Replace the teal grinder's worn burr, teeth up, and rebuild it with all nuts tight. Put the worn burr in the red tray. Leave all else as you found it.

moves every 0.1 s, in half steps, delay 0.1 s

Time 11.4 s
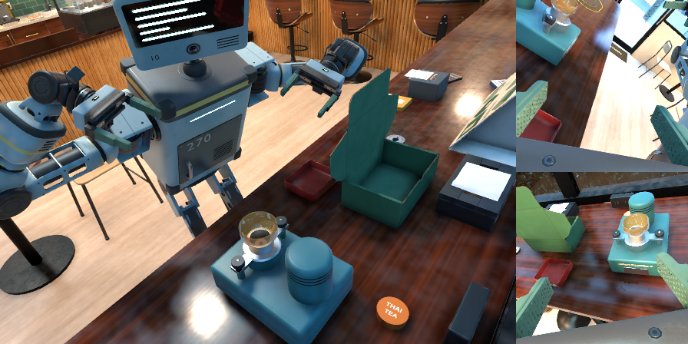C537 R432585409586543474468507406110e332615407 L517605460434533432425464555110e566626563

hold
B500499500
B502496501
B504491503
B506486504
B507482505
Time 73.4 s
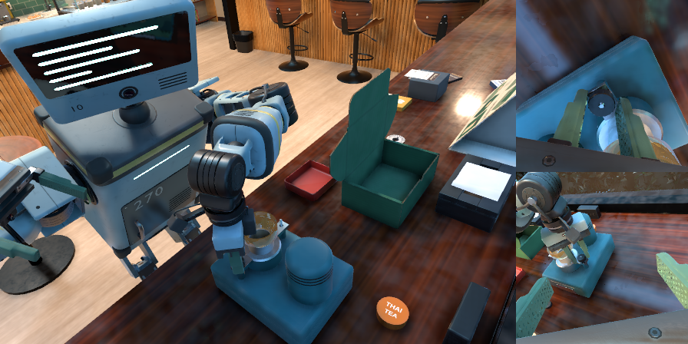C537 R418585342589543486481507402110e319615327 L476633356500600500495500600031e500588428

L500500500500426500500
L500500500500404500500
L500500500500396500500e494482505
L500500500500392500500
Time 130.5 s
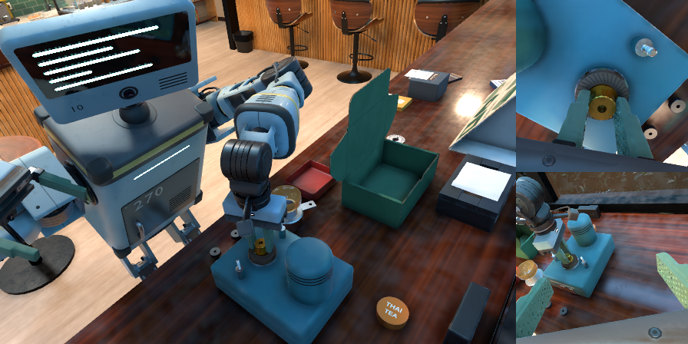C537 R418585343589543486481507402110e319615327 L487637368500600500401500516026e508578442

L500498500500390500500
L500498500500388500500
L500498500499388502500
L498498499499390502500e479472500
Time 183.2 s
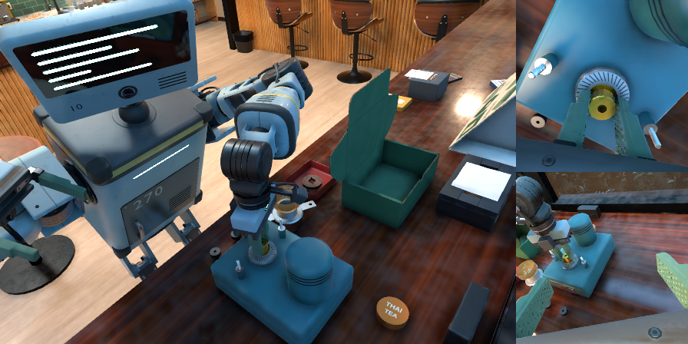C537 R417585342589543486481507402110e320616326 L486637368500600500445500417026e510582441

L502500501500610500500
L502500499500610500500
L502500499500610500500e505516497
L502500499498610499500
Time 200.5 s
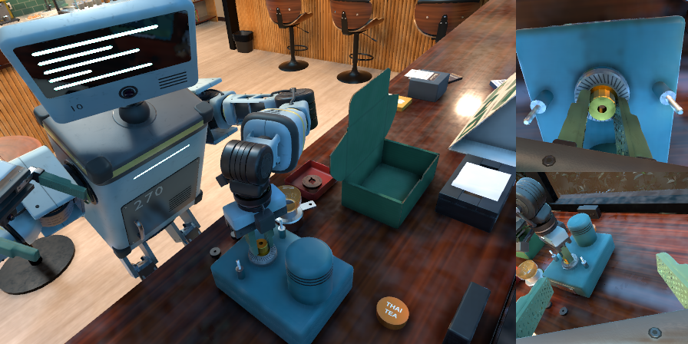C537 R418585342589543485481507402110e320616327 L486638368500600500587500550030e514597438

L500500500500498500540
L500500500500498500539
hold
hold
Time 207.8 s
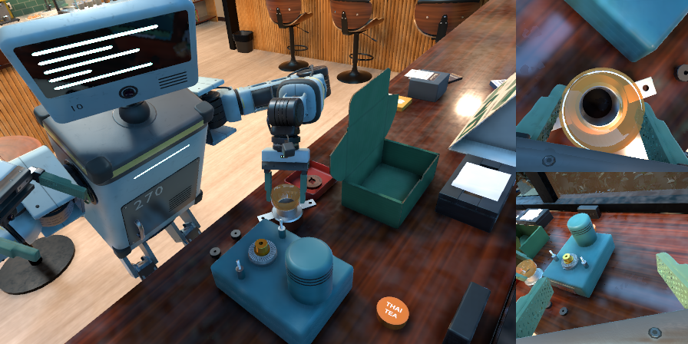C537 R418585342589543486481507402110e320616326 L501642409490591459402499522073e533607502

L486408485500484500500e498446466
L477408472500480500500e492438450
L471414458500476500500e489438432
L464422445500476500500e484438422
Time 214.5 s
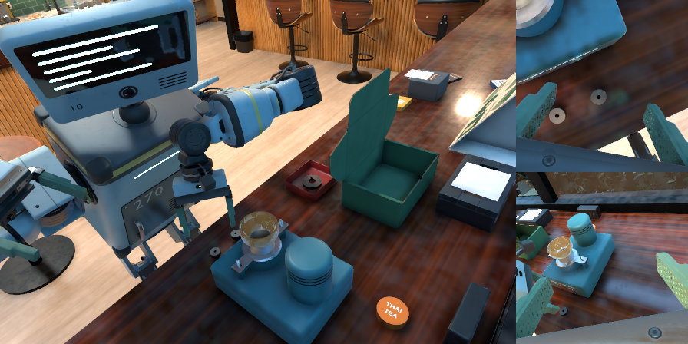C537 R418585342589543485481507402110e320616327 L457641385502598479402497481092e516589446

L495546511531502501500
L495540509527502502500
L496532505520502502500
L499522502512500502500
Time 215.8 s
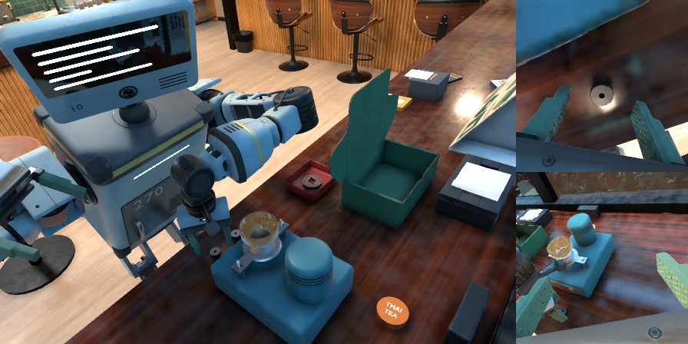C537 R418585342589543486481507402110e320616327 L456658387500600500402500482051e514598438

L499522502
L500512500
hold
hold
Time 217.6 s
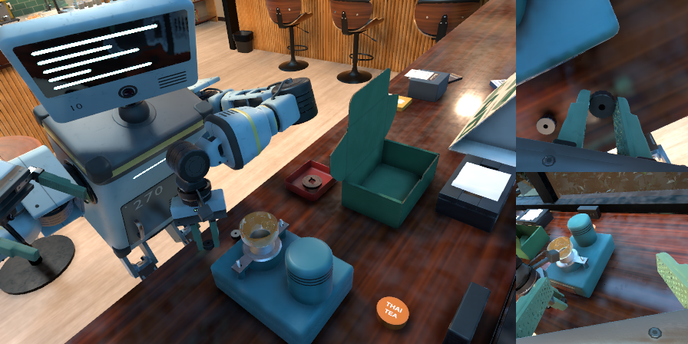C537 R418585343589543486481507402110e320616326 L456644378501598479401498485026e513590440

L522428429487508496500
L530436430499508498500
L535444433509506499500
L541458441517504499500
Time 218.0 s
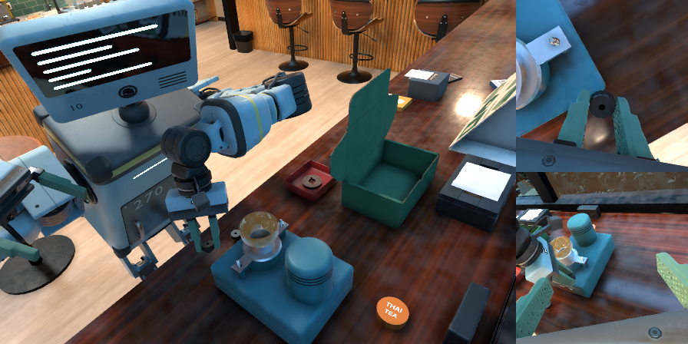C537 R418585343589543485481507402110e320616326 L462630362501597477400499491026e507586436

L544472451523504499500
L546486466525504499500
L545500484523504501500
L537510497516502503500
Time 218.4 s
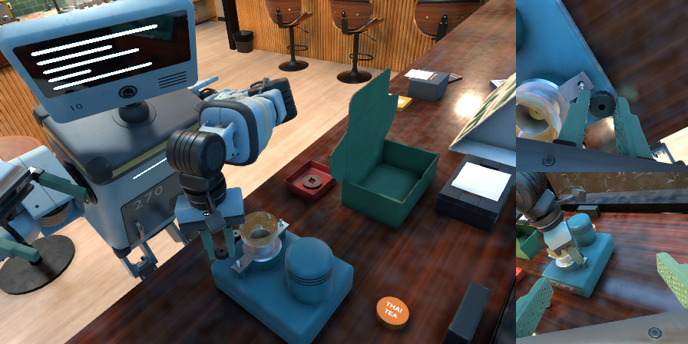C537 R417585342589543485481507402110e320616326 L471626355501600495400500494026e499586428

L528514504510500501500
L517510505
hold
L502502501500500500500
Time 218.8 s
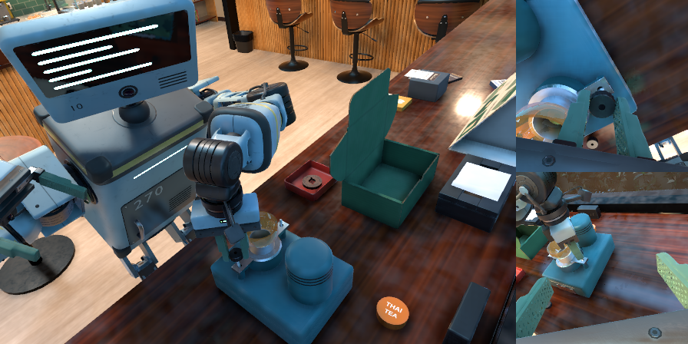C537 R418585342589543485481507402110e320616326 L475628355500600500400500494026e499588428

hold
L500500500
L500502500
L500506500
L500510500
L500512500
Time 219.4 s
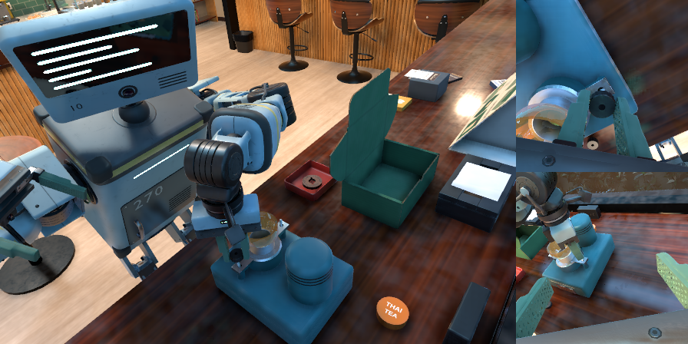C537 R418585342589543486481507402110e320616326 L476629355500600500400500494026e499588428

L500512500
L500510500
L500510500
L500510500
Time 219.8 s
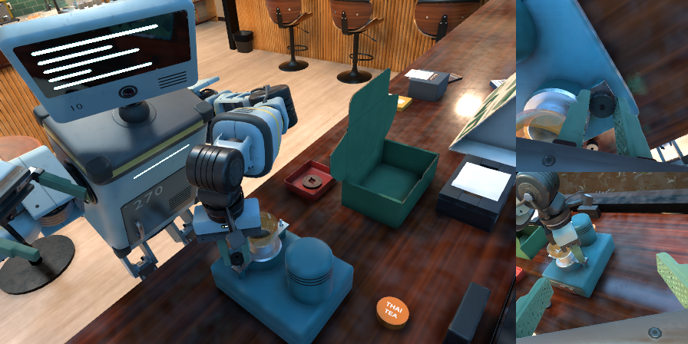C537 R418585342589543486481507402110e320616326 L475631355500600500400500494026e500590428

L500512500
L500512500
L500510500
hold
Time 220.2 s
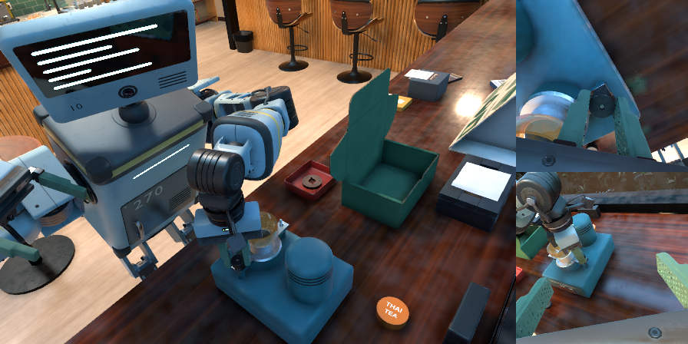C537 R417585343589543485481507402110e320616326 L475633355500600499400500494026e500590428

L500500500
hold
hold
hold
hold
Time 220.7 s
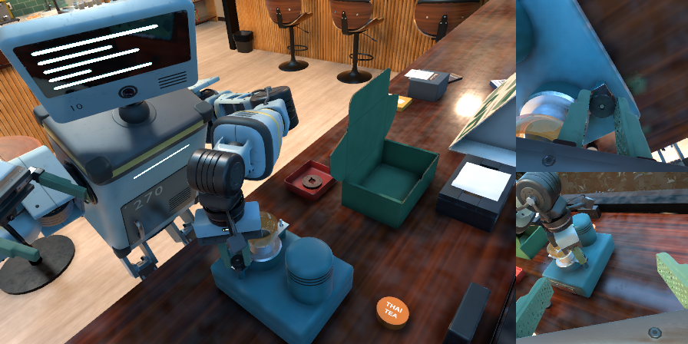C537 R418585342589543486481507402110e320616326 L475633355500600500400500494026e500590428

hold
L502500501500536500500
L502500501500572500500
L502500501500594500500
L502502501501604498500
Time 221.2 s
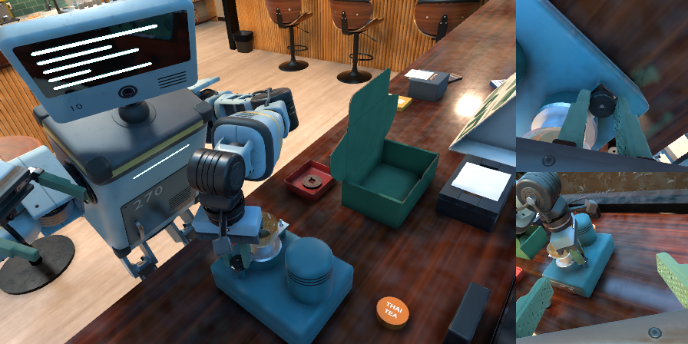C537 R417585342589543485481507402110e320616326 L475633355500600500408500539026e501592427

L502502501501610498500
L502502501501610498500
L502502501500610500500
L502502501500602500500
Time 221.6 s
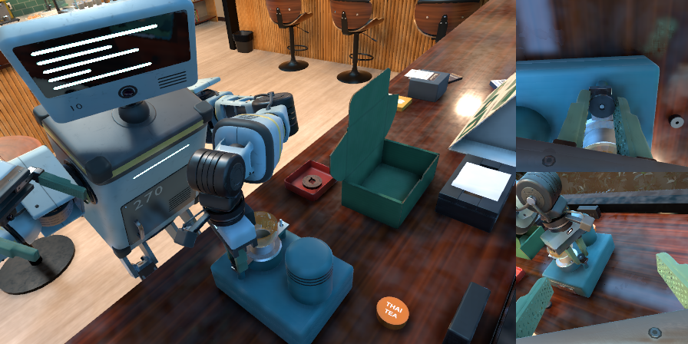C537 R417585342589543485481507402110e320616326 L475633355499600500466500594026e501594427

L502502501501564498500
L502502501500524500500
hold
hold
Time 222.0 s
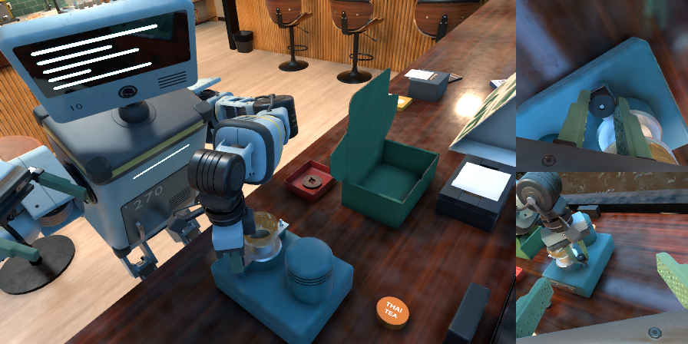C537 R417585342589543485481507402110e320616326 L475633355499600500495500600026e501595427

L502502501500464500510
L502502501500426500505
L500500500500404500500
L498498499500394500500
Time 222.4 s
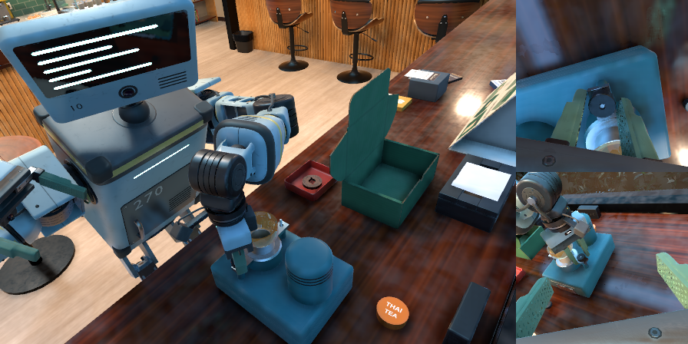C537 R418585343589543486481507402110e320616326 L476633355500600500451500587031e501594427

L498500499500390500500
L500500500500390500500
L500498500500390500500
L500498500500398500500e497484503
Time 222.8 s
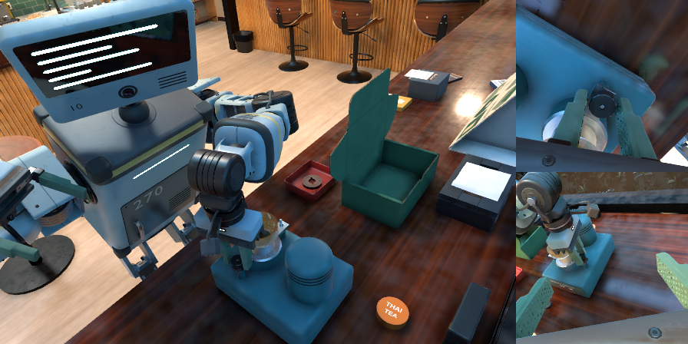C537 R418585342589543486481507402110e320616326 L476633355500600500403500523031e501592427

L500500500500436500500
hold
L500502500500496500500
hold
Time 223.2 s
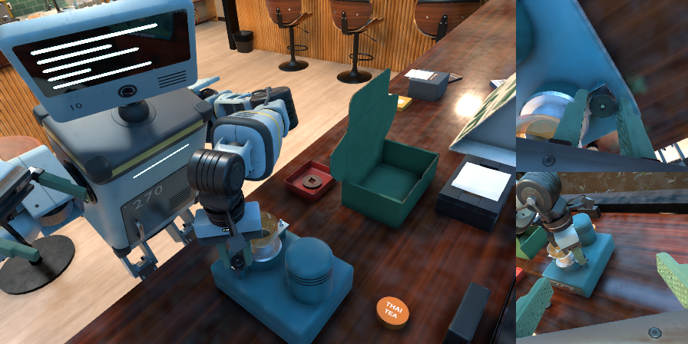C537 R418585342589543485481507402110e321616326 L476633355500600500400500494031e500591428

hold
L500500500500536500489
L500500500500574500500
L500500500500596500500
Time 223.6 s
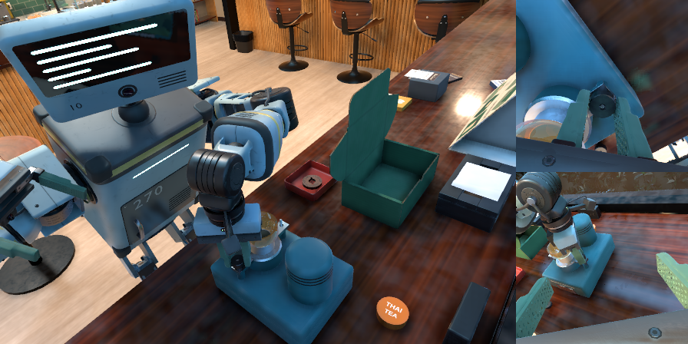C537 R417585342589543485481507402110e321616326 L475633355500600500402500521026e500591427

L500500500500606500500
L500500500500610500500
L500500500500610500494
L500500500500610500500
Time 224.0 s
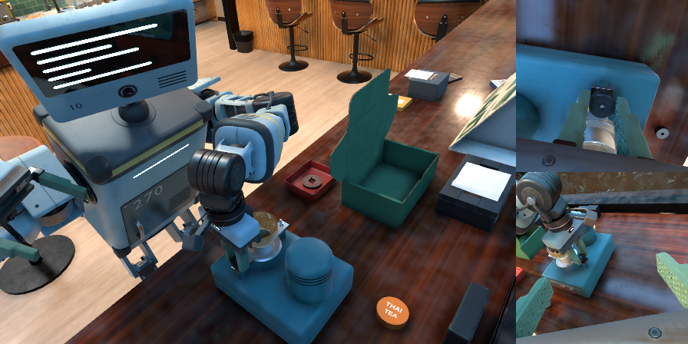C537 R418585342589543485481507402110e321616326 L475633355500600500448500585025e501594427

L500500500500602500500
L500500500498564499500
L500500500498524499500
hold
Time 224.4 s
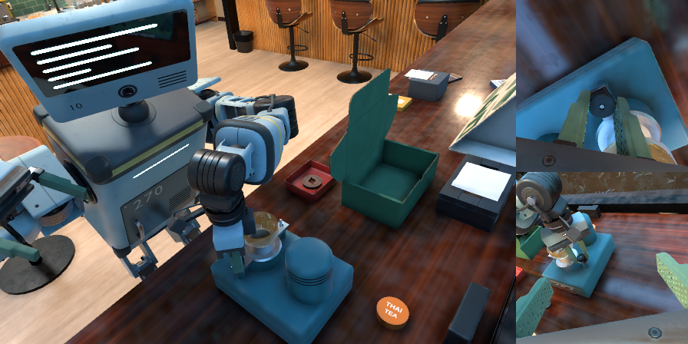C537 R418585342589543485481507402110e321616326 L475633355500600500494500600025e501595427

hold
L500500500500464500510
L500500500500426500506
L500500500500404500500
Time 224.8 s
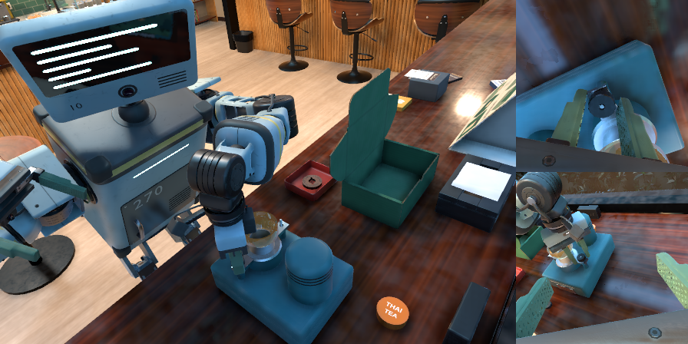C537 R418585342589543485481507402110e321616326 L475633355500600500468500595032e501594427

L502500501500394500500
L502500501500390500500
L500500500500390500500
L498500499500390500500e496484505
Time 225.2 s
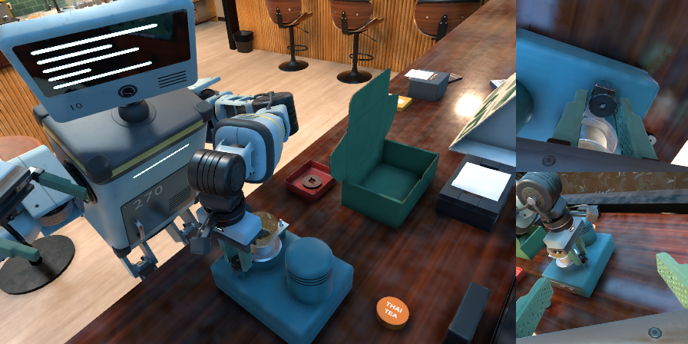C537 R418585342589543485481507402110e321616326 L476633356500600500409500542031e501593427

L500500500500398500500
L500500500500436500500
L500498500
L500500500500496500500
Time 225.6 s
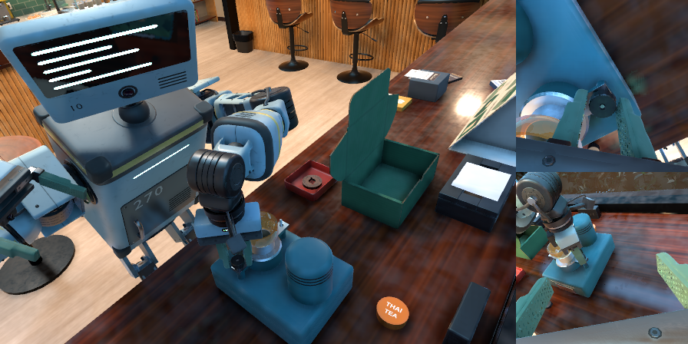C537 R418585343589543485481507402110e320616326 L475633355500600500400500494031e500590428

hold
hold
L500500500500538500489
L500500500500574500500
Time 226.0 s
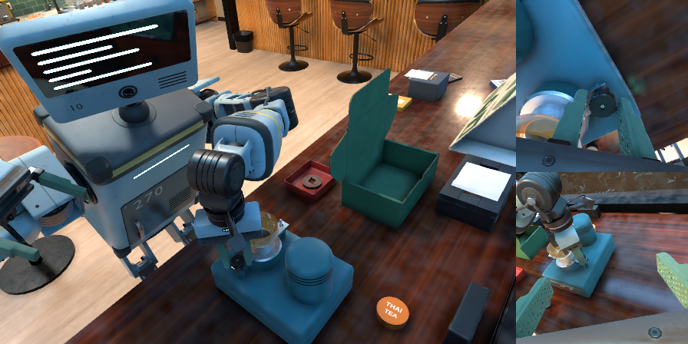C537 R418585342589543485481507402110e320616326 L475633355500600500400500505027e500591428

L500500500500594500500
L500500500500604500500
L500502500500610500493
L500502500500612500504
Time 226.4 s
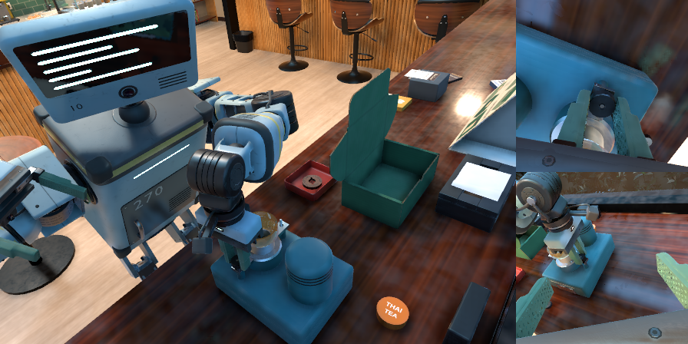C537 R418585342589543486481507402110e320616326 L475633355500600500431500572026e501593427

L500502500500610500500
L500502500500602500500
L500502500498564499500
L500502500498524499500
